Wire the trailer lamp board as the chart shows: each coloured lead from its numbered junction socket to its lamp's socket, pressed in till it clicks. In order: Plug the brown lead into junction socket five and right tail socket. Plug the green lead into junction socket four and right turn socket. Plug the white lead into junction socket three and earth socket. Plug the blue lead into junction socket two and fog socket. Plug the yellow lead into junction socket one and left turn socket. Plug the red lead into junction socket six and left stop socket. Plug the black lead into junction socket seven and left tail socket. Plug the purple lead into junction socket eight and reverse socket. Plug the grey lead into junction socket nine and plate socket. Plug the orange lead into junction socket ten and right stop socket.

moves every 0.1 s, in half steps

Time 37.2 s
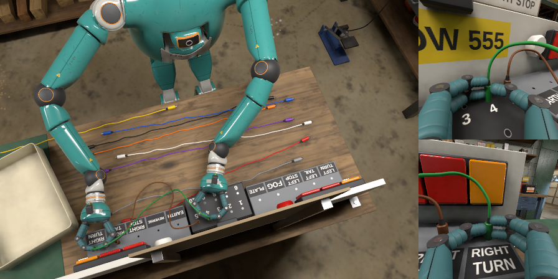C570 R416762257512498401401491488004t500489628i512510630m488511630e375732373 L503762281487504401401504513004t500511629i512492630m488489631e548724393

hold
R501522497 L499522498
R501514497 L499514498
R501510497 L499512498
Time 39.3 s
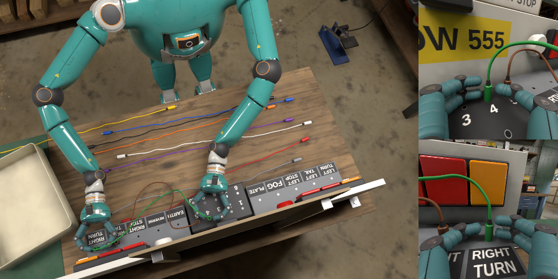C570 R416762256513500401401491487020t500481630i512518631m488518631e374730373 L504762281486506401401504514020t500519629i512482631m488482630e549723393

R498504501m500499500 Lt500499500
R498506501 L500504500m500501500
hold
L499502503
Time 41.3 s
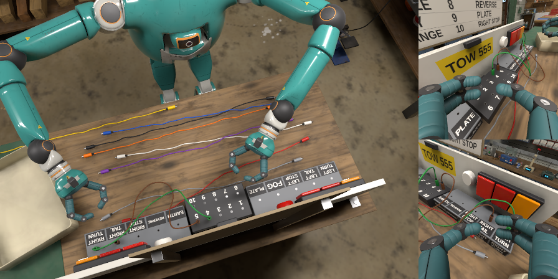C570 R421741282560543433436476427022t500480630i512519631m488519631e356701389 L527740310449536422420512558022t500520630i512481631m488481630e591692417

R510502567521460535500 L581482575524526466500
R509510571521462535500 L585492575525524465500
R510514573520464535500e501492502 L589498578527524464500e527468556
R509522571520468535500e506486498 L587508579527522464500
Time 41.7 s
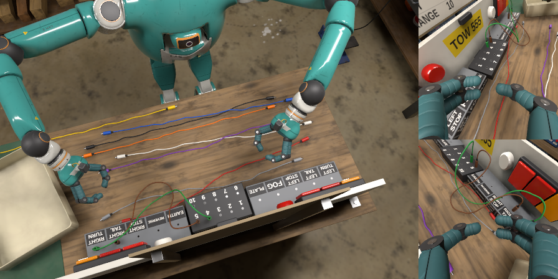C570 R423744300560570461469475408022t500480630i512519631m488519631e356697391 L548739330450565443438518576022t500520630i512481631m488481630e599685431

R509528569520470535500 L587514579527522464500
R512526566518472536500 L588522576528520466500
R511534564516476539500 L588530576529520468500
R510534562515478539500 L585534575530518465500
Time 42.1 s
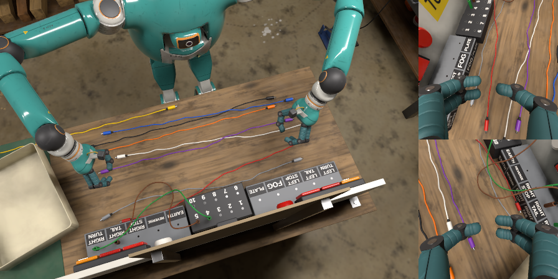C570 R425750315543588481494482402022t500480630i512519631m488519631e357695389 L566744347461585465454515587022t500520630i512481631m488481630e603682440

R510536562514478538500 L583540574530516465500e503488518
R510540562515480539500 L582548572529516464500e500488511
R511542558513482540500 L576554568529516464500
R512540555511482536500 L572560561527514462500
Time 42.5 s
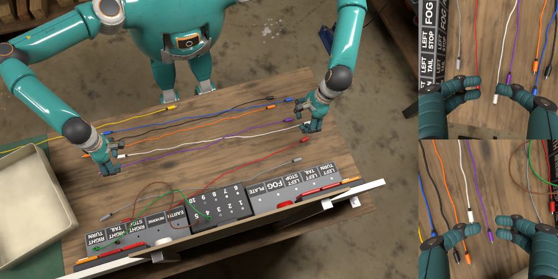C570 R427760329518598494512492401022t500480630i512519631m488519631e361696384 L584755363482598487467507594022t500520630i512481631m488481630e603680443

R508544550510484533500 L562566552524510466500
R508540538508488527500 L546562536518508474500
R505538524505492519500 L530556523513506482500
R502536512 L517548511507502491500
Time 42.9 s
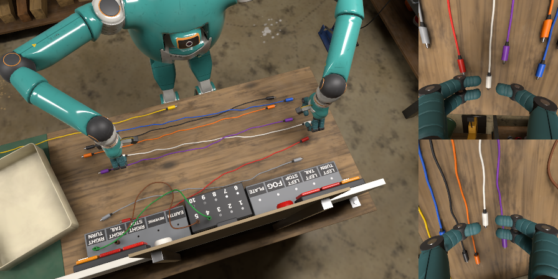C570 R428768336500600500521500402022t500480630i512519631m488519631e366700379 L593768371499600500473500596022t500520630i512481631m488481630e604683441

R502528506 L506534504503500497500
R501514502 L500516500
hold
hold
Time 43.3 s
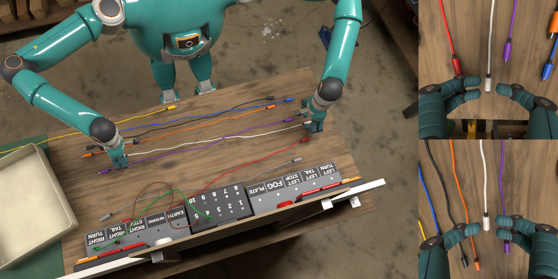C570 R428771337500600500521500402022t500480630i512519631m488519631e366701378 L593771371500600500473500596022t500520630i512481631m488481630e603685439

R500500500501500502500
hold
R500500500500500500500 L500498500
hold
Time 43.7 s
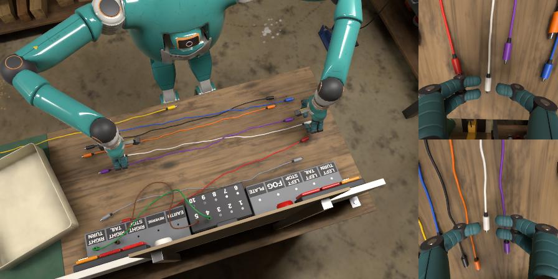C570 R428771336500600500521500402022t500480630i512519631m488519631e366701378 L593771371500600500473500596022t500520630i512481631m488481630e604684440

L500498500
hold
hold
R497518499500502500500t500502500i500498500m500497500e500496500 L499512498499500498500t500497500i500502500m500502500
R497534499t500503498i500498499m500498499e503504497 L499526498t500497499i500502499e496504489
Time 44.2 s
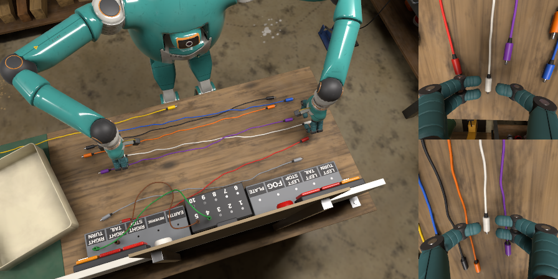C570 R427774336500600500520500402020t500481630i512518631m488518631e366701378 L593773371500600500473500596020t500519630i512482631m488482630e603685439

R499536498500502500500t500502500i500498500m500498500 L500530500t500498500i500502500e496502489
R500528500t500503499i500498499m500498499 L502524499t500497499i500502499m500502499e499508492
R500520500t500504498i500496498m500496498 L500520500t500501500i500500501m500500501e500508494
R501514502t500505497i500496498m500496498 L501516502t500498499i500502499m500502499
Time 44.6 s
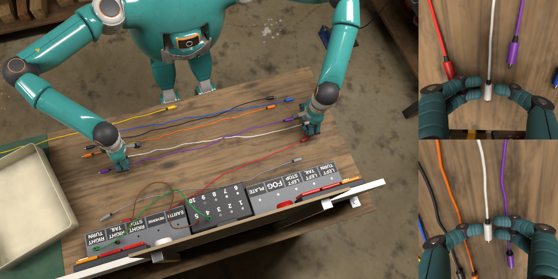C570 R427778336500600500519500402013t500485628i512515629m488515629e367703377 L593778371500600500473500596017t500517629i512483631m488483630e603686437

R499512503t500507497i500494498m500494498 L499506498t500498500i500503500m500503500
Rt500506497i500494498 Lt500496501i500505500m500505500
Rt500505498m500495499 L500502500t500496501
R498510505t500505498i500495499m500494499 Lt500496500i500505500m500504500
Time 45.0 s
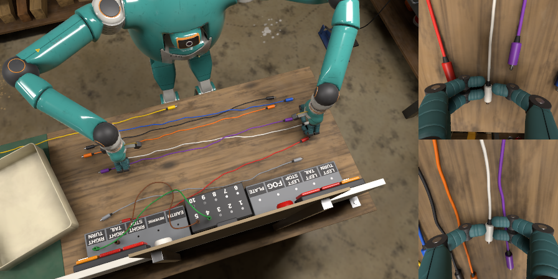C570 R427779336500600499519499402007t500489626i512513628m488513628e367703377 L593779371500600500473500596009t500514630i512488630m488487630e603686437

Lt500502500i500505500m500499500
Ri500494499 Li500505500m500499500
Rt500505498 Lt500499499i500501499m500501499
Rm500494499 Lt500494497i500502498m500505498
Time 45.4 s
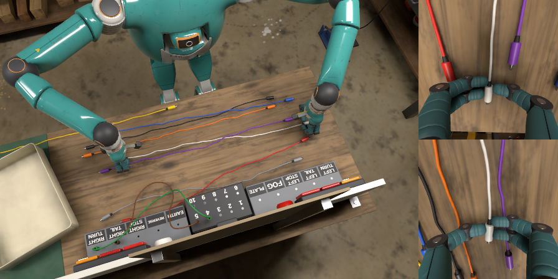C570 R428779336500600499519499402006t500489627i512512628m488513628e367703377 L593779371500600500473500596008t500515629i512491630m488487630e603686437

Lt500490495i500504497m500508497
Lt500490495i500506497m500508497
Lm500508496
Li500507496
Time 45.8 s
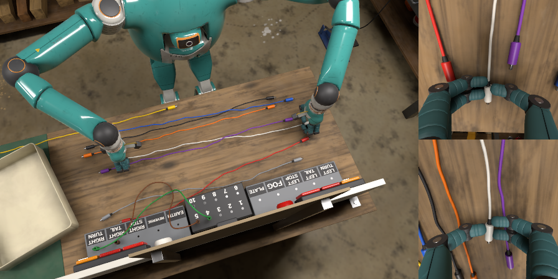C570 R428779336500600499519499402006t500489627i512512628m488513629e367703377 L593779371500600500473500596005t500512628i512491630m488488630e603686437

hold
hold
R498494505t500508496i500492497m500492497 L499482498t500489494i500509495m500510495
R500474504504500499500t500513492i500487494m500487494 L499462498t500484489i500513492m500515492
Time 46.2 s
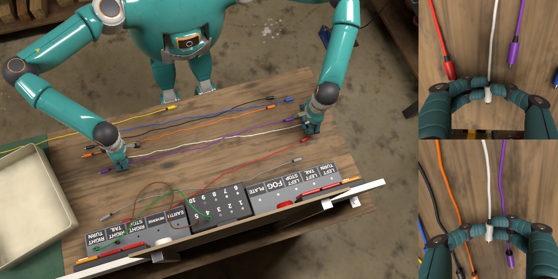C570 R427778336500600500520500402006t500489627i512512629m488513629e367702377 L593778371500600500473500596004t500512629i512492630m488489630e603686437

R502452495499502492500t500516490i500485493m500485492 L491442493496498506500t500482487i500515491m500517490
R508442486497504482500m500485492 L481432484490494512500t500482487
R516440475496508467500m500485492 L464424466483490523500t500481486
R525440463495512457500t500516489i500485492 L448424451476486532500i500515490m500517490
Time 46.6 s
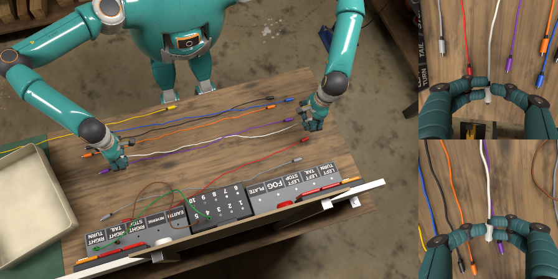C570 R430765332518598497514494401004t500490627i512511629m488512629e363699381 L587761365488599490467506594003t500511629i512492630m488489630e604683442

R531442452491516452500m500484492 L439428439471482536500e500488513
R536446446488516449500 L437436434471482536500
R541448444485518448500 L433444429470480535500
R544450445484522451500 L432452427469478533500
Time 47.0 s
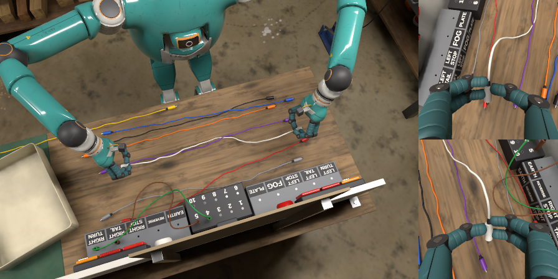C570 R439753320551584484497483402004t500490627i512511630m488512630e360698385 L573747350467588465451516586003t500511629i512492630m488489630e604682443

R546456447485524452500 L429458424469478533500
R548460446485524454500 L427464423469478533500
R551464443485524454500 L423470420470478535500e489508470
R551470441486526456500 L425478419472478534500
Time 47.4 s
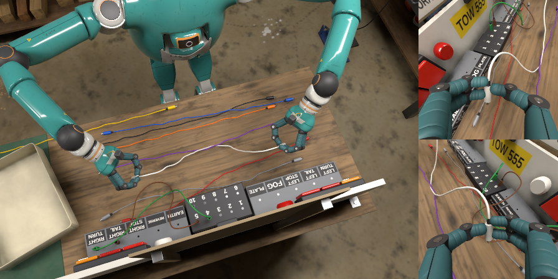C570 R450743308571561465473477406004t500490627i512511630m488512630e359700385 L557739332456568442433519572003t500511629i512492630m488489630e602683438

R550476439485528454500e511524483 L424482417472478534500
R547482438483528455500e519526476 L424488415470478535500
R545490438484526457500 L426496416469478533500
R547496442486526456500 L426500416469478533500
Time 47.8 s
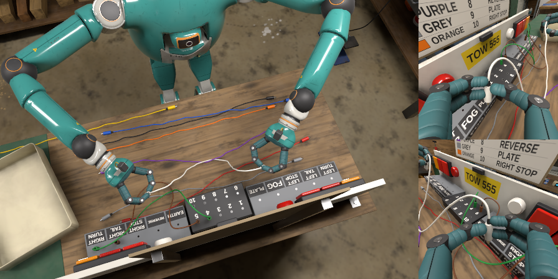C570 R460739294577531444448481417004t500490627i512511630m488512630e363706380 L541736313453542422419514557003t500511629i512492630m488489630e597687426

R546504447487526458500 L428510420471480532500
R548504450487524458500 L427514423471478530500
R547512453487526464500 L430522426473474525500
R545526455489530470500e563546457 L427532429473470520500e410546418
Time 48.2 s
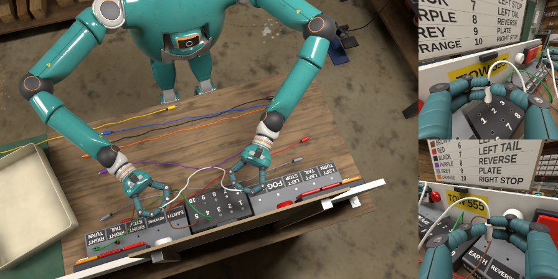C570 R470740283570504429429492430004t500490627i512511630m488512630e373715372 L525738296461516409408506540003t500511629i512492630m488489630e583694409

R542536457493534481500e568542460 L431544436477466513500
R539552462497536491500e573540462 L439560444481462507500
R533548473497534497500 L452560458486464503500
R522552485500528500500 L465566475494470500500
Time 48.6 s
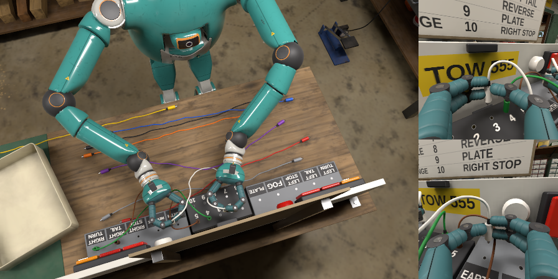C570 R477750275551498414414495450004t500490627i512511630m488512630e388724364 L514750285485503401401504515003t500511629i512492630m488489630e562707395

R512544493501518502500 L481552488497480499500
R504538499 L493540498
R500522500 L500524500
hold
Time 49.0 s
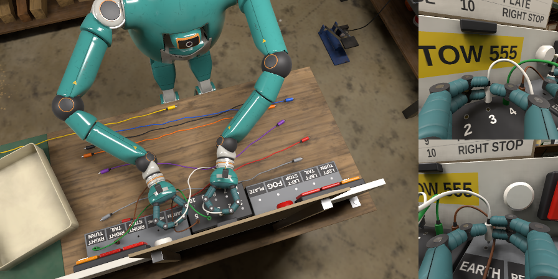C570 R478757275546498411411495454004t500490627i512511630m488512630e393728363 L513756284491502400401505509003t500511629i512492630m488489630e555714393

hold
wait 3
R500498500
R502496499
R502496499
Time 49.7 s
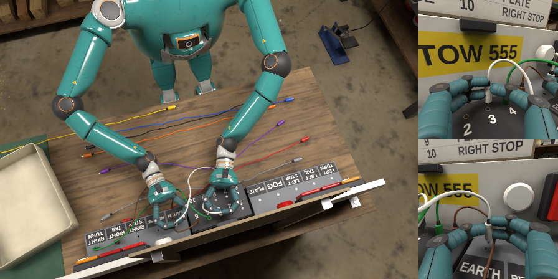C570 R478756275546498411411495454004t500490627i512511630m488512630e393728363 L513757284491502400401505509003t500511629i512492630m488489630e555714393

hold
hold
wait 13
R503506503 L499506498499500503500
R507512506499500503500 L500514496500500504500
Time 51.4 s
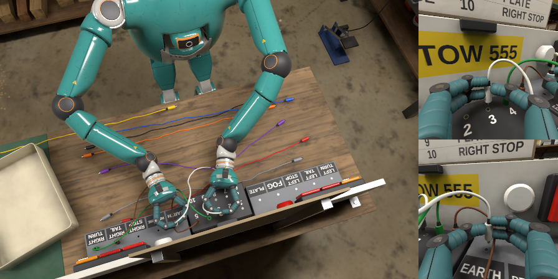C570 R479756275546498411411495454004t500490627i512511630m488512630e393728363 L513757284491502400401504509003t500511629i512492630m488489630e555715393

R504514505 L499516498
R501512502 L499512498
R500516500 L498514501
R500520500 L500520500502500499500
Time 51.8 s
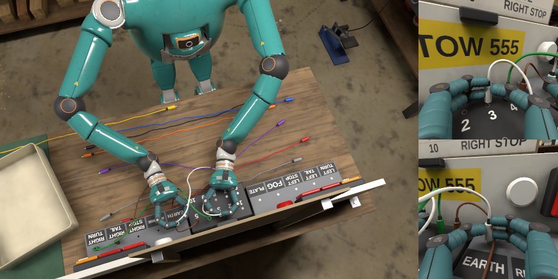C570 R479759275546498411411493454004t500490627i512511630m488512630e394730363 L513760284491501400400503509003t500511629i512492630m488489630e554718393

R502522499501500502500 L500524500506500500500
R500528500 L500530500509500501500
R500532500 L500534500509500501500
R500536500504500500500 L498538501508502499500
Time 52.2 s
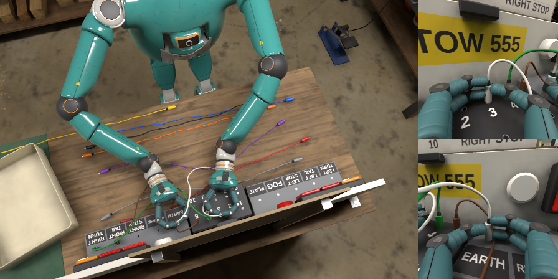C570 R479761275546497411411493455004t500490627i512511630m488512630e395732363 L513761283491504400400503509003t500511629i512492630m488489630e553718393

L498538501
Rt500517488i500484491m500483490 L500532500
R500518500 L500522500
R500512500 L500516500
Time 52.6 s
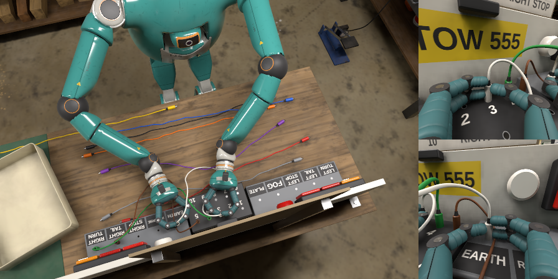C570 R479762275545498411411493455004t500490628i512511630m488512630e395732363 L513762284491505401400503509003t500511629i512492630m488489630e553718393

R502508499 L500512500
R502506499 L500510500502500499500
R500504500
hold
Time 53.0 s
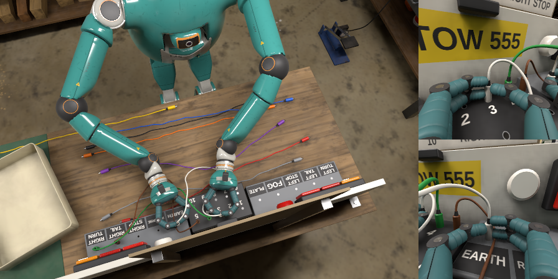C570 R479762275546499411411493455004t500490628i512510630m488512630e394732363 L513762284491506401400503509003t500511629i512492630m488489630e554718393

hold
R502500499 L500502500
R502498499 L500498500
R500496500 L500496500
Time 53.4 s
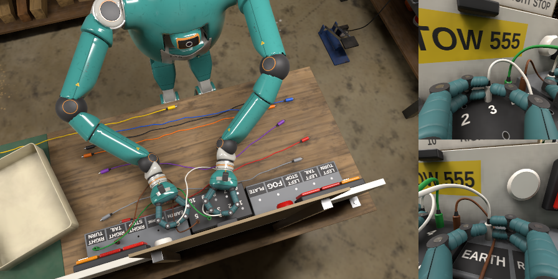C570 R479762275546500411411493454004t500490628i512510630m488512630e394731363 L513762284491507401400503509003t500511629i512492630m488489630e554717393

hold
hold
R500498500t500516490i500486492m500485491 L500500500t500483488i500514492m500515491
R502500499t500507495i500494496m500493495 Lt500492494i500505496m500507495
